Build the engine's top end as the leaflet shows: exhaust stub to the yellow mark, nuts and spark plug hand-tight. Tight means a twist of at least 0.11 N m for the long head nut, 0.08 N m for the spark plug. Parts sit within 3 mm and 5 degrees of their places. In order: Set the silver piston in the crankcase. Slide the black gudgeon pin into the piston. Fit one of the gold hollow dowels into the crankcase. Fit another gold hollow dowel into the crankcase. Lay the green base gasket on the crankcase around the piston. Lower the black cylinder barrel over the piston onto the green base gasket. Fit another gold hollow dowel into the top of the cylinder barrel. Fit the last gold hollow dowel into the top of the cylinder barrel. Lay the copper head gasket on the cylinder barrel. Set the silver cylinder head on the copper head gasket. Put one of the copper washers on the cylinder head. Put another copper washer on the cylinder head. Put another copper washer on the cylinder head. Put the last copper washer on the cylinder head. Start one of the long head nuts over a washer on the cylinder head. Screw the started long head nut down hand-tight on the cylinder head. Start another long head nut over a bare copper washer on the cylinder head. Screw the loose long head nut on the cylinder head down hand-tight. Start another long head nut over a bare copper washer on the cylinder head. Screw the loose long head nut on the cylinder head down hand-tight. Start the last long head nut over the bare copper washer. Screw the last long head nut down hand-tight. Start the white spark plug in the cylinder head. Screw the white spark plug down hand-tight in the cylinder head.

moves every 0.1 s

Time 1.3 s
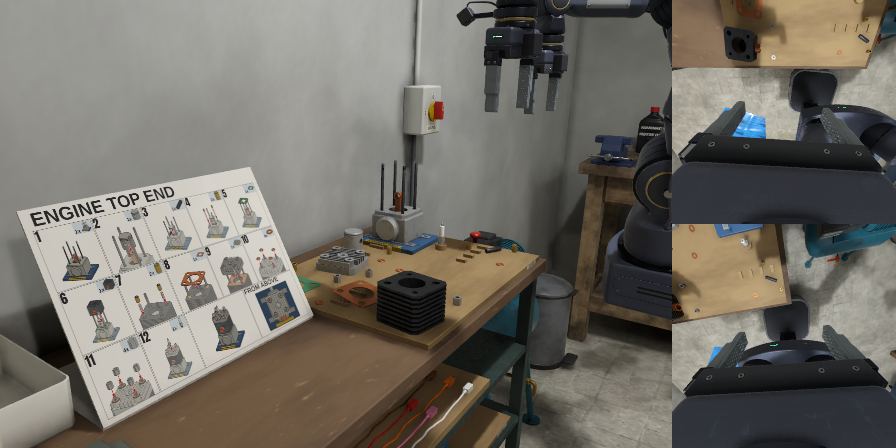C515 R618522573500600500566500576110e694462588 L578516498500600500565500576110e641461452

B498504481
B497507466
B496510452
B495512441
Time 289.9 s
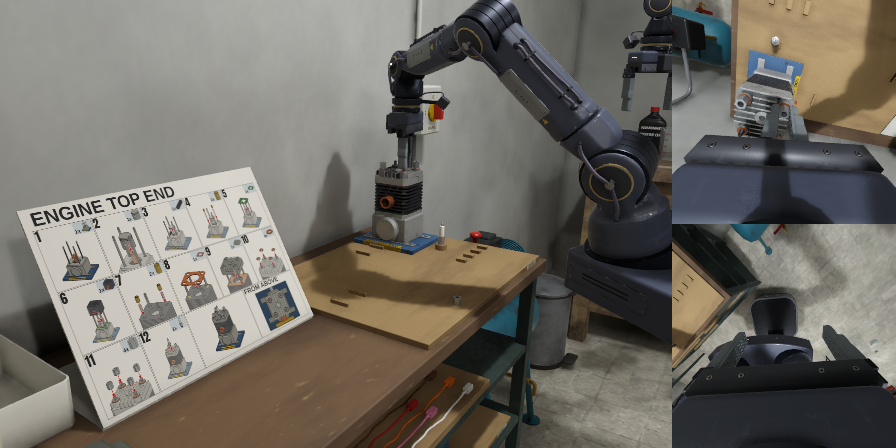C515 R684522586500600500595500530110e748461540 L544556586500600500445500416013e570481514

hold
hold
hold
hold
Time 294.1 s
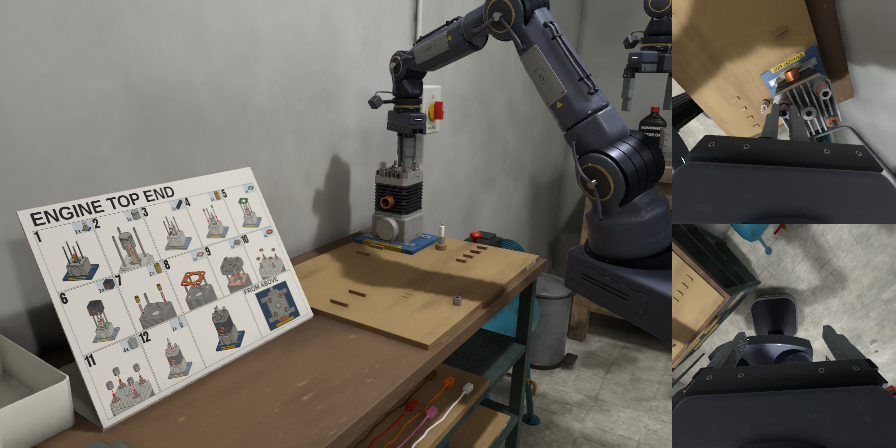C515 R684522586500600500595500530110e748461540 L544556586499600500473500596013e586473524

L501499499500563499500
L500499500500562500500
L500499500500563500500
L501499500500562500500e489505494
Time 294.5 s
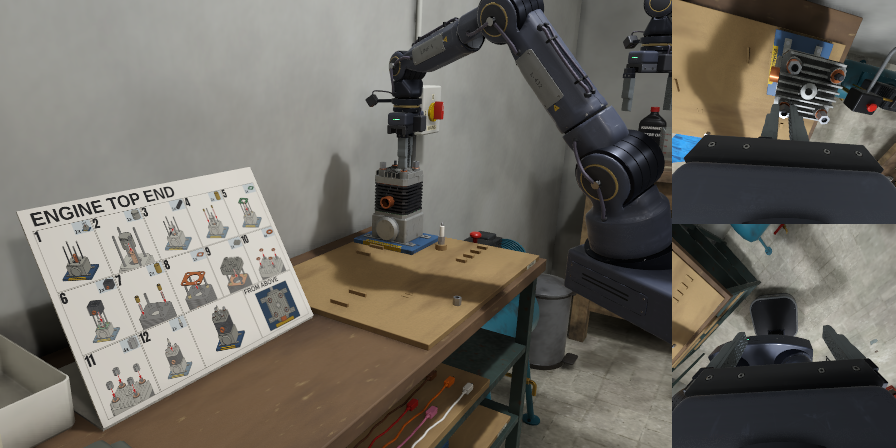C515 R684522586500600500595500530110e748461540 L544556586500600500558500582013e582474521

L501499500500562500500
L501499500500562500500
L501499500500562500500
L501499500500563500500
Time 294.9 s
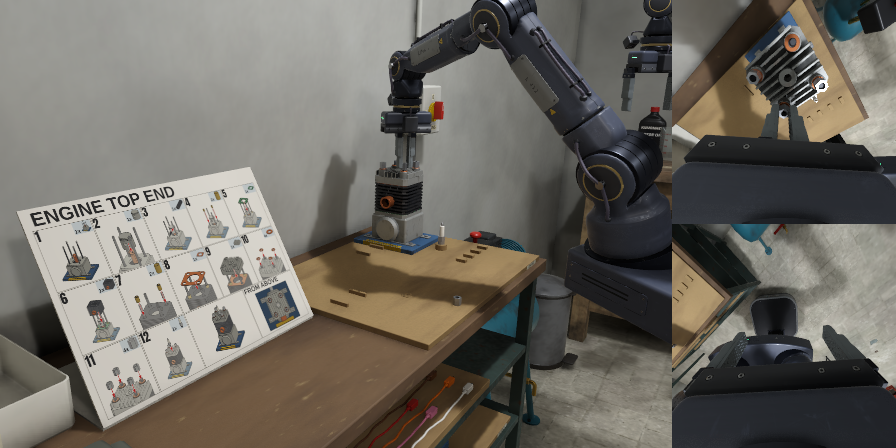C515 R684522586500600500595500530110e748461540 L544556585500600500600500508013e579476519

L501499500500563500500
L501499500500562500500
L501499500500562500500
L501499500500562500500
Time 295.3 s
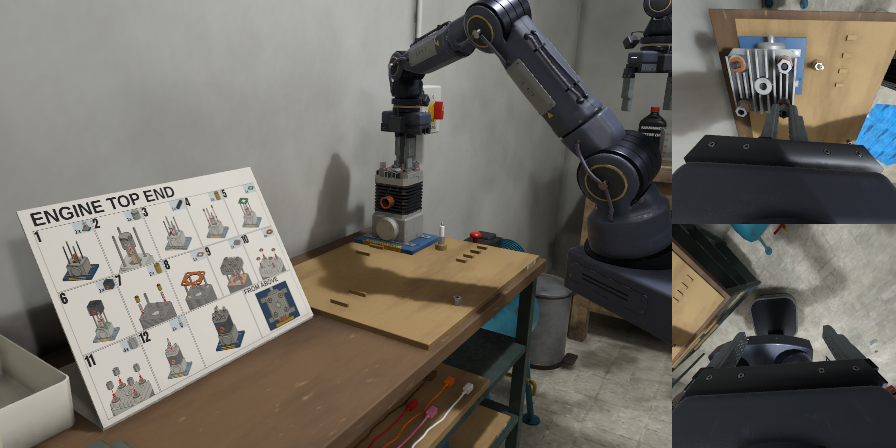C515 R684522586500600500595500530110e748461540 L544557586500600500568500427013e576478517

L502499500500563500500
L502499500500562500500
L502499500500562500500
L502499500500563500500e489508496
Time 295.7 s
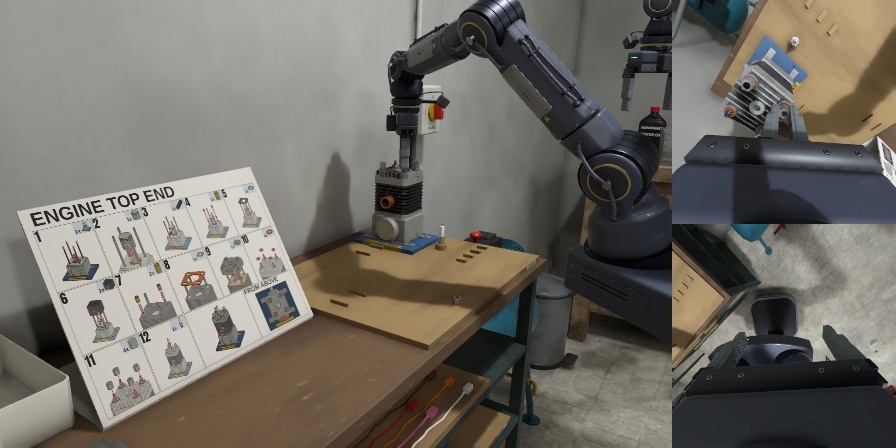C515 R684522586500600500595500530110e748461540 L544557586500600500487500401013e573479515

L502499500499563500500
L502499500500558500510
L502499500500537500509
L502499499500515500500
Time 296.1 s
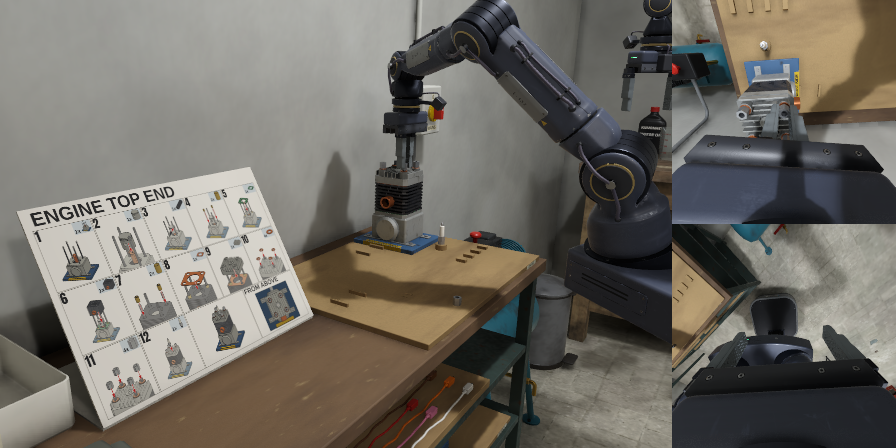C515 R684522586500600500595500530110e748461540 L544557586499600500429500430019e570482513

hold
L501499499
hold
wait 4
L501499499500476500500
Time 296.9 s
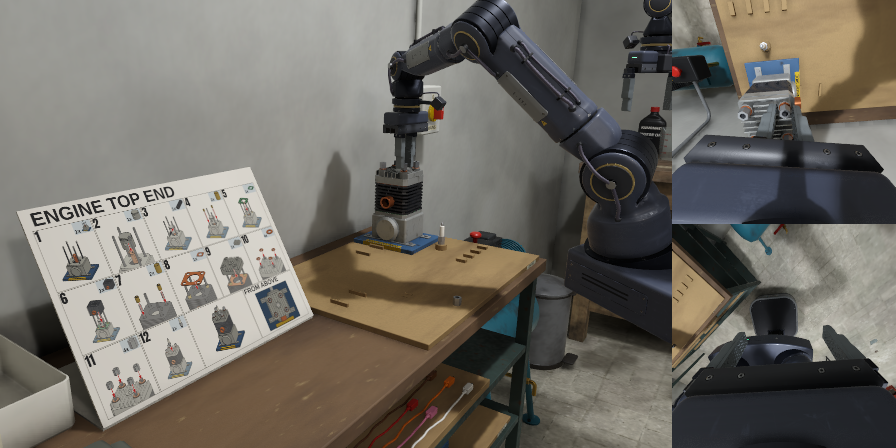C515 R684522586500600500595500530110e748461540 L544557586500600500428500430022e570482513

L501499499500452500500
L501499499500439500500
L501499499500438500500
L500498499500438501500
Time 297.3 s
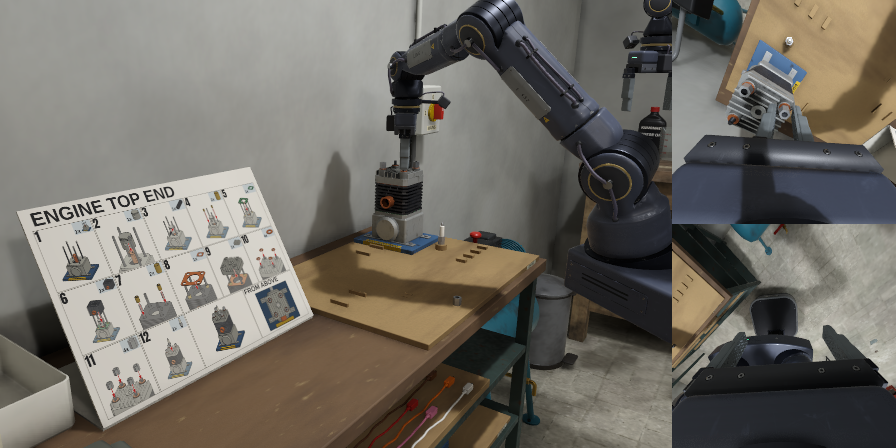C515 R684522586500600500595500530110e748461540 L544557586500600500496500400022e572480515

L500498499500438501500
L501499499501439501500
L501500499501439500500
L501499499500438500500e505498504
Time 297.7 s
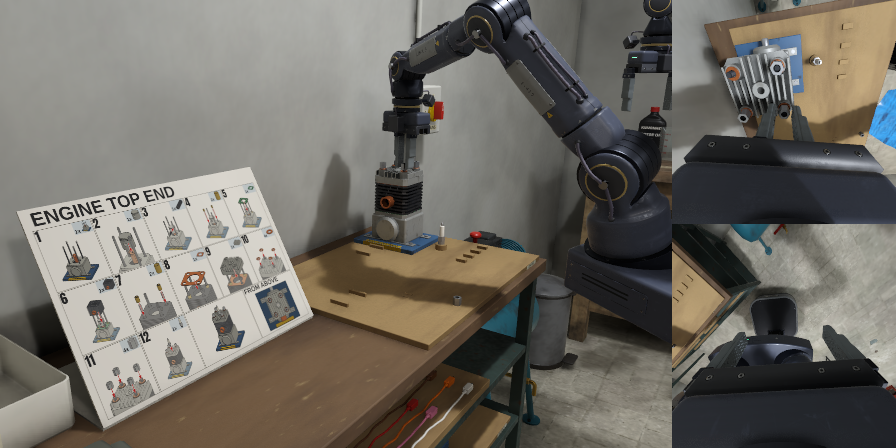C515 R684522586500600500595500530110e748461540 L544557586500600500574500432022e576477517

L501499499500438500500
L501499499500439500500
L502499500500439500500
L501498500500438500500
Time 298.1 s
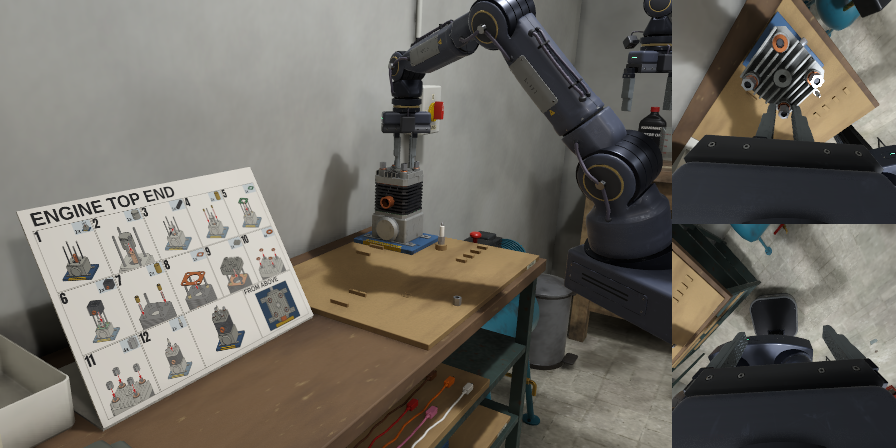C515 R684522586500600500595500530110e748461540 L544557586500600500599500514022e579476519

L501499499500439501500
L501499498500440501500
L501499498500438500500
L501499499501438500500
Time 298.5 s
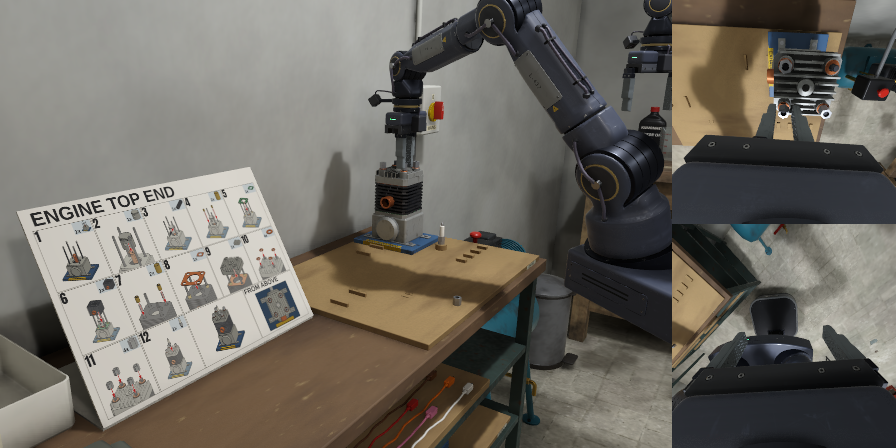C515 R684522586500600500595500530110e748461540 L544556586500600499553501585022e582475521

L501499500501439500500
L501499500500438501500
L500499499500439500500
L501499499500440500500e505499505
